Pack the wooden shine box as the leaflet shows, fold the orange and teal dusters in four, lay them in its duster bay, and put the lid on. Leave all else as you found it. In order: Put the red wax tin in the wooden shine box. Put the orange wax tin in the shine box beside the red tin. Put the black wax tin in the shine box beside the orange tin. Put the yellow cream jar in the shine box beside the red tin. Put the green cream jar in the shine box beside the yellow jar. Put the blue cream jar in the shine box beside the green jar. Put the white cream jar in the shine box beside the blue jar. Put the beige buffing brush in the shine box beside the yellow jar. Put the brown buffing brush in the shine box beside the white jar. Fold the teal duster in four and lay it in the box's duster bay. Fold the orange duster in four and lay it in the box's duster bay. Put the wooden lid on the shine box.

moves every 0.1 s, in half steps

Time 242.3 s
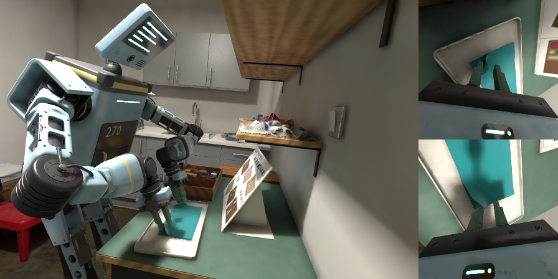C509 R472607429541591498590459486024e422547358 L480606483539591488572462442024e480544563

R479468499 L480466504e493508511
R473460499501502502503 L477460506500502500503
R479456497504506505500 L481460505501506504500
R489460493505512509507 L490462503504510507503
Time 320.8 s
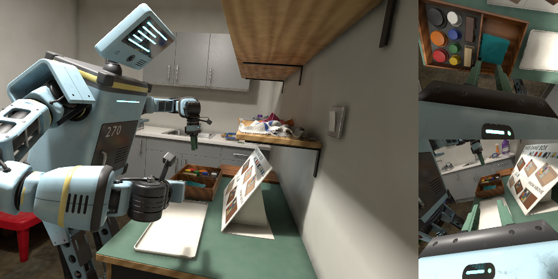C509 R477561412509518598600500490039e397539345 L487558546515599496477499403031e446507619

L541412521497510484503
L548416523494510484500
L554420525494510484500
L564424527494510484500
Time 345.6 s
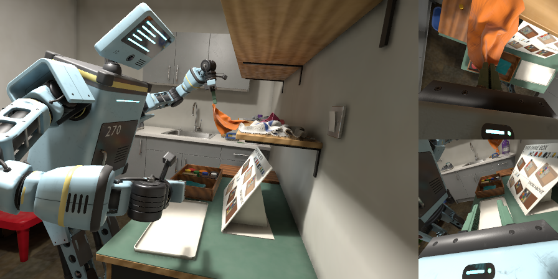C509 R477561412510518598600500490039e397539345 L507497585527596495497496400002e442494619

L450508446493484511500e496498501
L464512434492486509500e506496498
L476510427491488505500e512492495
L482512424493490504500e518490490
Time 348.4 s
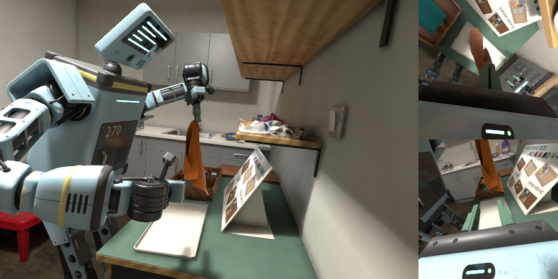C509 R477561412509518598600500490039e397539345 L489518482518595473536468413002e479478574

hold
hold
hold
hold
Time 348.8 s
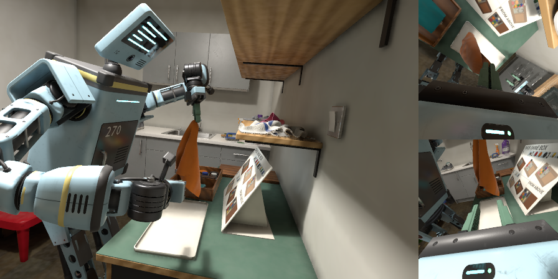C509 R477561412509518598600500490039e397539345 L489518482518595473536468413002e479478573

hold
hold
hold
hold
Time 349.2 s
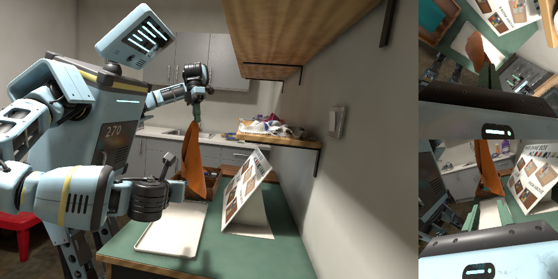C509 R477561412509518598600500490039e397539345 L489518482518595473536468413002e479478573

hold
hold
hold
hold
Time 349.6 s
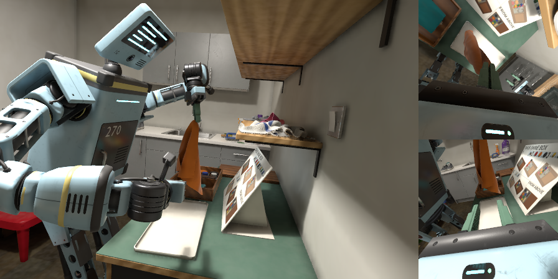C509 R477561412509518598600500490039e397539345 L489518482518595473536468413002e479478573

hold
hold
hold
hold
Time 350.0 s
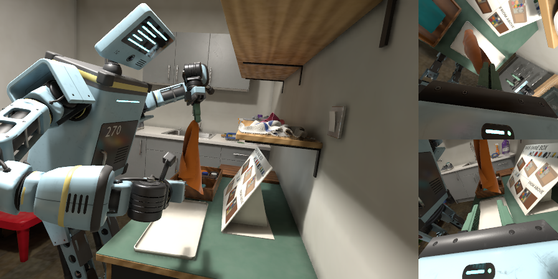C509 R477561412509518598600500490039e397539345 L489518482518595473536468413002e479478573

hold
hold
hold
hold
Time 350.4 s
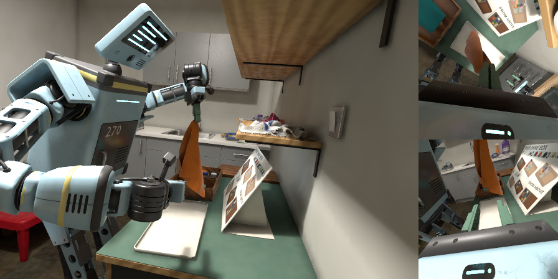C509 R477561412509518598600500490039e397539345 L489518482518595473536468413002e479478573

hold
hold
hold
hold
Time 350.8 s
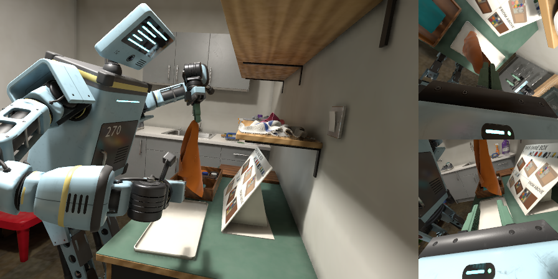C509 R477561412509518598600500490039e397539345 L489518482518595473536468413002e479478573

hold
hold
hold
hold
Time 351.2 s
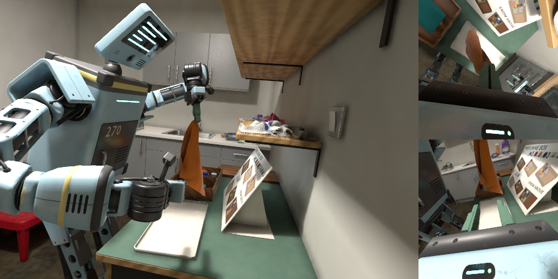C509 R477561412509518598600500490039e397539345 L489518482518595473536468413002e479478573

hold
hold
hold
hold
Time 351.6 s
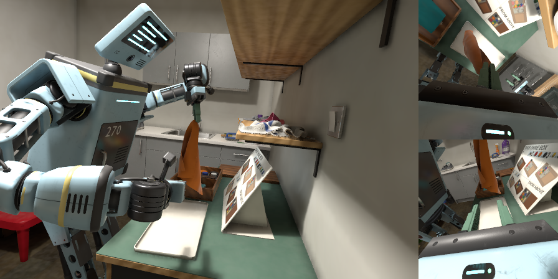C509 R477561412509518598600500490039e397539345 L489518482518595473536468413002e479478573

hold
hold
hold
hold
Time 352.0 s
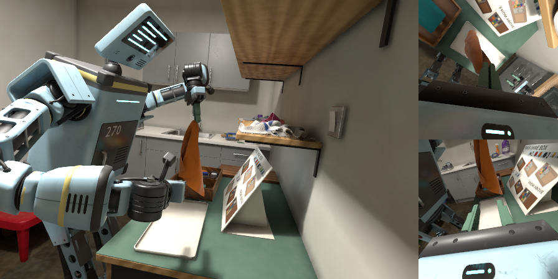C509 R477561412509518598600500490039e397539345 L489518482518595473536468413002e479478573

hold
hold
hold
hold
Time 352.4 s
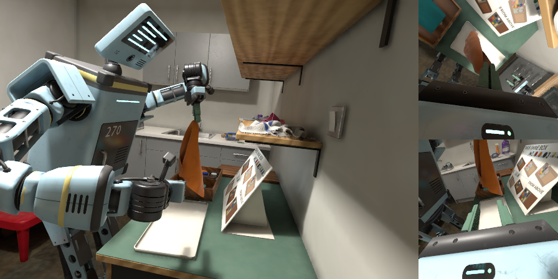C509 R477561412509518598600500490039e397539345 L489518482518595473536468413002e479478573

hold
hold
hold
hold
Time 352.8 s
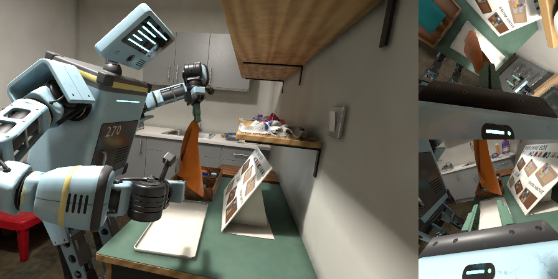C509 R477561412509518598600500490039e397539345 L489518482518595473536468413002e479478573

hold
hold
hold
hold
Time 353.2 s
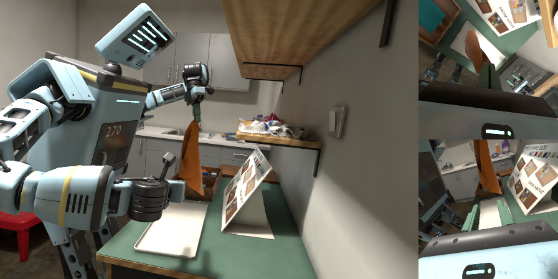C509 R477561412509518598600500490039e397539345 L489518482518595473536468413002e479478573

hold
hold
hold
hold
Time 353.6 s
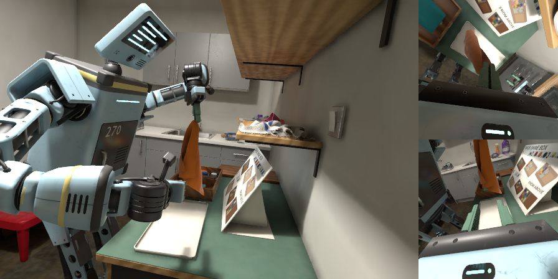C509 R477561412509518598600500490039e397539345 L489518482518595473536468413002e479478573

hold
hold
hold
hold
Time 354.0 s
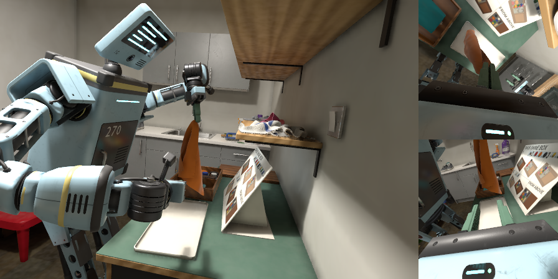C509 R477561412509518598600500490039e397539345 L489518482518595473536468413002e479478573

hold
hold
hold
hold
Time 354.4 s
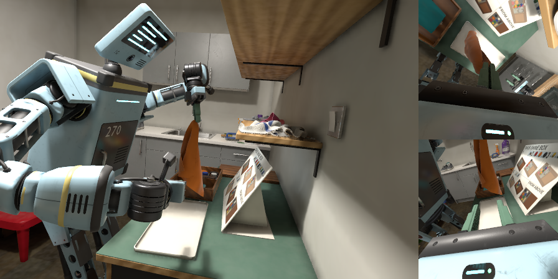C509 R477561412509518598600500490039e397539345 L489518482518595473536468413002e479478573

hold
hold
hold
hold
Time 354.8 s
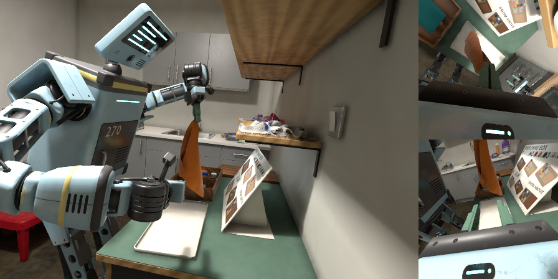C509 R477561412509518598600500490039e397539345 L489518482518595473536468413002e479478573

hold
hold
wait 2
R499502506 L502500499500506500500
R500504510 L502500499502512499500
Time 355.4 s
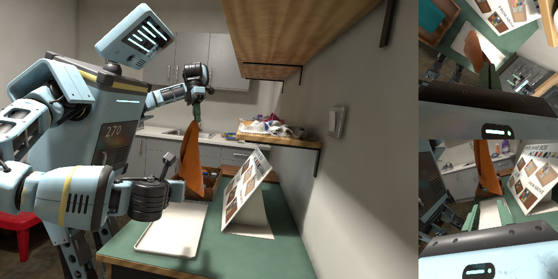C509 R477561413509518598600500491039e397539345 L489518482517595472534468411002e479478573

R501506517 L502500499505520496500
R502506522 L502500499506524495500
R502508524e507502502 L500500497505526496500
R499508524500500500497 L500498497503528495500
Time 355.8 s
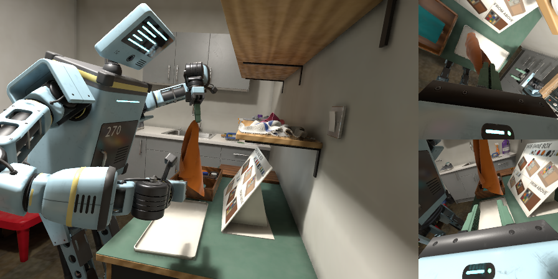C509 R477563417509518598600500490039e398540345 L490518481515595473516471406002e480479572

R499508524 L502498499505528493500
R500508526 L502498499506526495500
R502508524503500500500 L502500499506526495500
R501508523 L502500499506526495500
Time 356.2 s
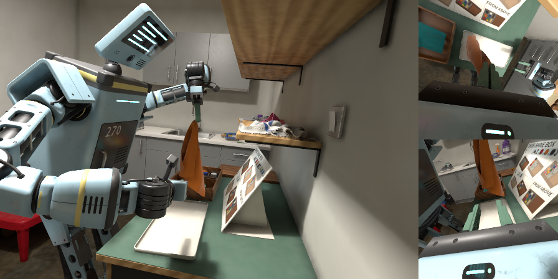C509 R477565422509516598600500491036e400542347 L490518481514596474496475403002e480480571

R501508523500502500500 L500500497506526495500
R502506524 L500500497506526495500
R501508523 L500500500505526496500
R501508523 L502500499505528496500
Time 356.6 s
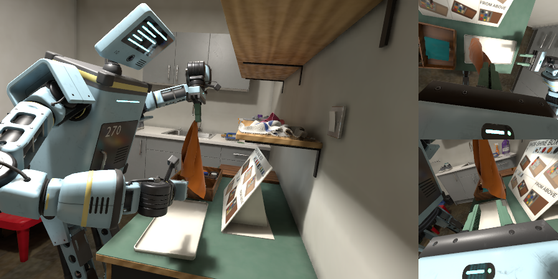C509 R478566427510517598599500490036e401544348 L490518481512596476476479405002e481481570

R500508526 L500498497505528493500
R500506526500500500497 L500500497505526493500
R501508523 L499500498506526495500
R501508523 L500500500506526495500
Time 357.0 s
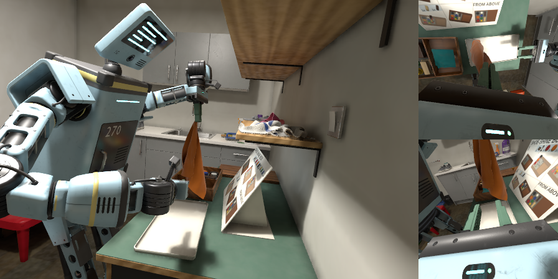C509 R478568433510517598599500490033e402546349 L490518480512597478457485411002e482481568

R502508524 L502498499506526495500
R500508526503500500500 L502500499505526496500
R501508523 L499500498505526496500e501496494
R501508523 L499500498506528495500
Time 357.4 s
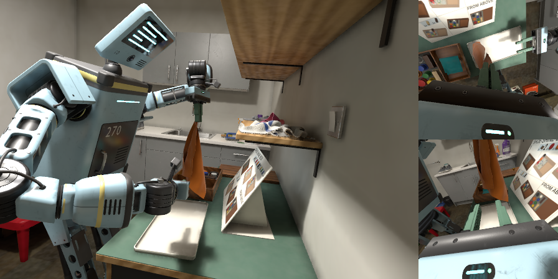C509 R478570438510516598599500490033e404549351 L490518480511597479439490421002e482481567

R499506524 L499498498506528495500
R501506523500502500500 L499498498506526495500
R502508524 L500500500506526495500
R502508524 L500500500506526495500
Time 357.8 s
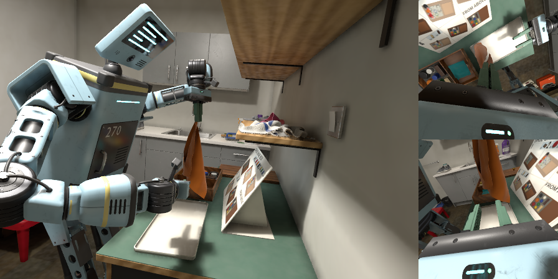C509 R478571443511516598599500489033e405551353 L490517480511598482424496435002e483481565

R502508524 L500500497505526496500
R501508523500500500497 L500500497503526495500
R499506521 L499500498503524495500
R500506518 L500500500505522496500
